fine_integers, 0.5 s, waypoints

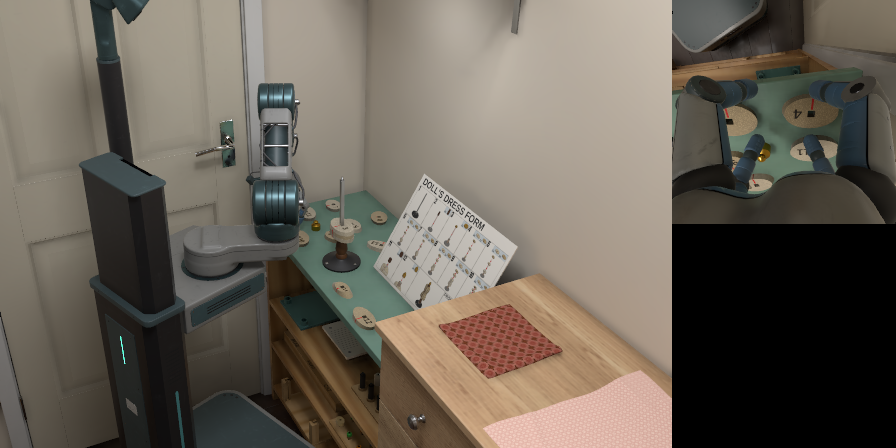R 470 186 45, 0 0 -100, 95 31 0, 87, tips 0 -54 158, 52 0 158, 0 52 157, -52 0 158. Base. Camera -1000 -1467 1300, 62 60 -50, 70 -71 0
46983,18550,4462,-18412,-25439,-17,8715,0,-5405,15762,5233,0,15750,0,5211,15703,-5238,0,15759,0,0,0

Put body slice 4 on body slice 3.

47799,18199,1674,-18424,-25436,-23,9101,0,-5505,15762,5533,0,15750,0,5511,15803,-5538,0,15759,-2,0,-3
